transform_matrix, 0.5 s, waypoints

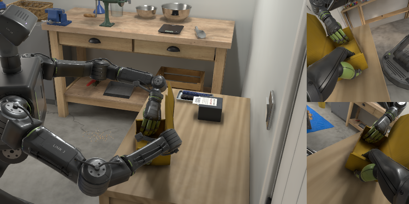R 484 -113 24, -26 10 -96, 8 99 8, 6, tips 14 43 123, 20 63 124, 4 64 124, -12 63 121, -27 65 109. L 492 106 27, -33 -7 -94, 10 99 -11, 10, tips 11 -39 124, 21 -63 125, 4 -66 124, -12 -62 121, -28 -64 109. Base. Camera 308 -1211 871, 15 87 -47, 99 -16 3
right matrix: -0.963 0.085 -0.258 0.484 0.062 0.994 0.095 -0.113 0.264 0.076 -0.962 0.024; gripper: 0.006; thumb: 0.014 0.043 0.123; index: 0.020 0.063 0.124; middle: 0.004 0.064 0.124; ring: -0.012 0.063 0.121; little: -0.027 0.065 0.109
left matrix: -0.937 0.104 -0.333 0.492 0.133 0.989 -0.065 0.106 0.323 -0.105 -0.941 0.027; gripper: 0.010; thumb: 0.011 -0.039 0.124; index: 0.021 -0.063 0.125; middle: 0.004 -0.066 0.124; ring: -0.012 -0.062 0.121; little: -0.028 -0.064 0.109
base: 0.000 0.000 0.000

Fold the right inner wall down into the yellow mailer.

right matrix: -0.935 0.102 -0.340 0.480 0.074 0.993 0.094 -0.112 0.347 0.063 -0.936 0.007; gripper: 0.000; thumb: 0.016 0.051 0.120; index: 0.021 0.063 0.124; middle: 0.004 0.066 0.123; ring: -0.013 0.063 0.121; little: -0.027 0.066 0.109
left matrix: -0.927 0.088 -0.363 0.493 0.116 0.992 -0.057 0.105 0.355 -0.096 -0.930 0.041; gripper: 0.041; thumb: 0.015 -0.019 0.124; index: 0.021 -0.074 0.125; middle: 0.004 -0.075 0.125; ring: -0.012 -0.075 0.121; little: -0.027 -0.084 0.109
base: 0.000 0.000 0.001
